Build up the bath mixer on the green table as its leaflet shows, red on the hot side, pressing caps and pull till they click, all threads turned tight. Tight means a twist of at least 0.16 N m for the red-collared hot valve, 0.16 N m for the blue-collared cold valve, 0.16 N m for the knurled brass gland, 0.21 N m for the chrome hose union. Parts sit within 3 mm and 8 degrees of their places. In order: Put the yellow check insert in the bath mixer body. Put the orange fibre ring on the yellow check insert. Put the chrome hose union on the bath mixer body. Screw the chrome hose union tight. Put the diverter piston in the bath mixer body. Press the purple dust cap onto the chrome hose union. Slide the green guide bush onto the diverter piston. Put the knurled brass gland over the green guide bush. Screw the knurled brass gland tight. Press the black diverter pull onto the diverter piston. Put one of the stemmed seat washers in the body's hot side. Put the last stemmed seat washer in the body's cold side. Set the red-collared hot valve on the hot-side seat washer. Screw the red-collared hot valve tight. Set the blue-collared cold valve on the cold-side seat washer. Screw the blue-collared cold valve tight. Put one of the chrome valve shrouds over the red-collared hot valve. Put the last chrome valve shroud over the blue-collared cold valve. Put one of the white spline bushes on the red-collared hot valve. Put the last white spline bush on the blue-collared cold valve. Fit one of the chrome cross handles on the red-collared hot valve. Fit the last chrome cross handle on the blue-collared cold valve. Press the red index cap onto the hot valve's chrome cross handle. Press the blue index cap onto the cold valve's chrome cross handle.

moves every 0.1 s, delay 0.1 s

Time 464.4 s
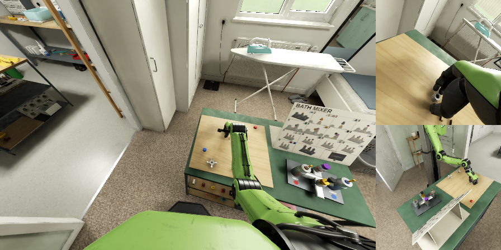C553 R564677364500600500524500597027t515526624i524568626m507568625r490540566e552627268

hold
Rt500504500i500494500m500495500
Rt500505500
Ri500493500m500495500
Rt500504501i500493500m500494500
Rt500503501i500493500m500495500
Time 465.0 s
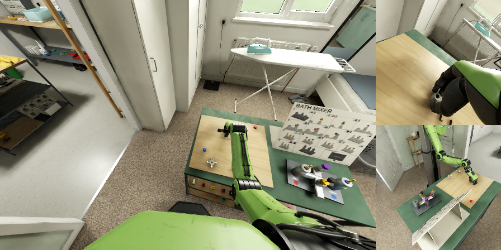C553 R564677364500600500524500597018t515530624i524562626m507563625r490540566e552627267

Rt500504500i500493500m500494500
Rt500506499i500493499m500494499
Rt500502499i500494499m500494499
Rt500506499i499497499m499498499
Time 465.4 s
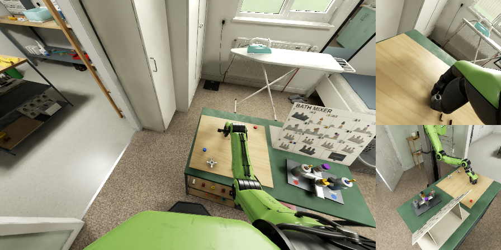C553 R564677364500600500524500597009t515532625i524555626m507558626r490540566e552627268

Rt501511497i498497498m499498498r500500497
hold
Rt501511497i499495498m500496498r500500497
Rt501509498r500500497
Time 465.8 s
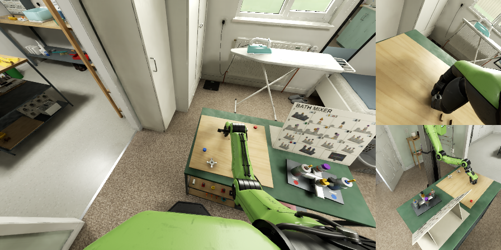C553 R564677364500600500524500597007t515534625i524555626m506557625r490540564e552627267

hold
Rr500500497
R500497500
R502484499500501500500
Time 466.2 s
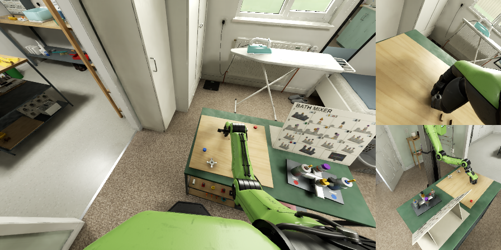C553 R564677364500600500524500597007t515534625i525554626m506557625r490540560e552627267

R507469498500503500500r500501498
R522464496500508500500
R538468494500513500500
R549475492500517500500r500501499
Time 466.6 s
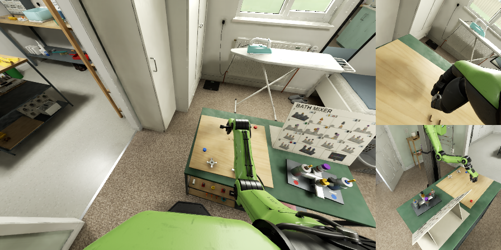C553 R568667363500600500529500596007t515534625i525554626m506557625r490541558e555627267

R553480491500519500500
R553483491500520500500
R552483491500520500500
R552484491499519500500
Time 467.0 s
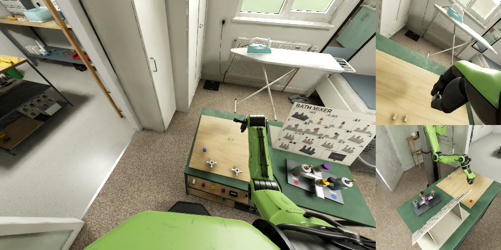C553 R588658360500600501553500585007t515534625i525554626m506557625r490542557e567624266

R553484491499519499500
R553484491500519500500
R552483490500520500500
R553483490500520500500
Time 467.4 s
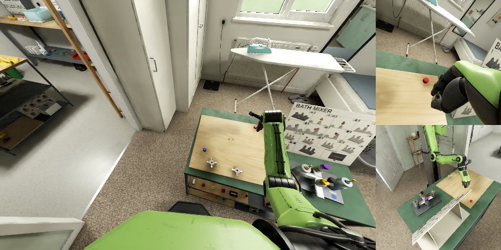C553 R610652356500600500574500567007t515534625i525554626m506557625r490542557e579618268

R552483490500519499500
R547485491500516499500t502510497
R538488492500512500500
R522492495500507500500
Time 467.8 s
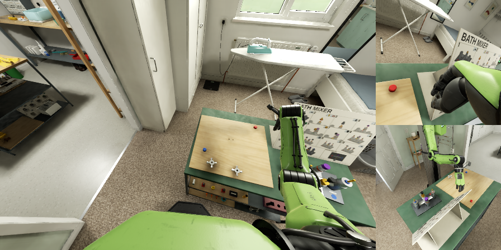C553 R632645352500600500590500543007t515534625i525554626m506557625r490542557e590609271

R508496497
hold
hold
hold
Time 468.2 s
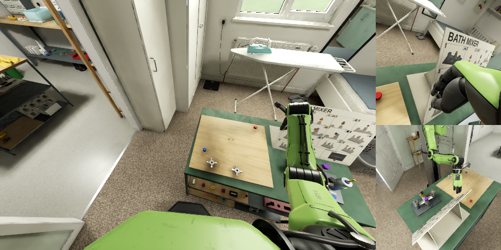C553 R636643351500600500592500539007t515534625i525554626m506557625r490542557e591608271

hold
R500500500500500500500 B500500497
B500500486
B500500469
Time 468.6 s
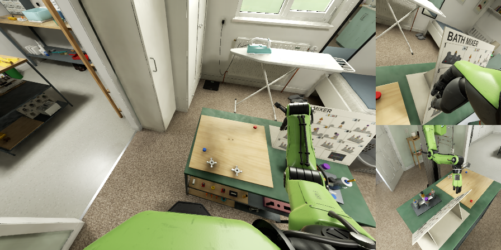C553 R636643351500600500592500540007t515534625i525554626m506557625r490542557e590608271

R501500499 B500500452
R502500498 B500500439
B500500431
R500500499 B500500427
